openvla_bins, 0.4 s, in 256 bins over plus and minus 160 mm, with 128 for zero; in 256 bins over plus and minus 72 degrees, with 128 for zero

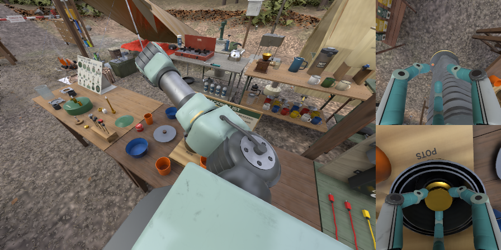R 54 82 764, 0 70 71, -24 -69 68, 48, tips 0 -31 145, 28 15 145, -28 18 145. L -452 342 67, 0 71 71, -48 -62 62, 40, tips 0 28 147, 24 -14 147, -24 -14 147. Base. Head -59 45. Camera 673, 0 -71 -71

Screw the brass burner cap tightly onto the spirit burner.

129 128 129 127 183 184 59 128 128 128 128 128 128 128 128 128 128 128 128 128 128 128 72 128 128 128 128 128 128 128 128 128 128 128 128 128 128
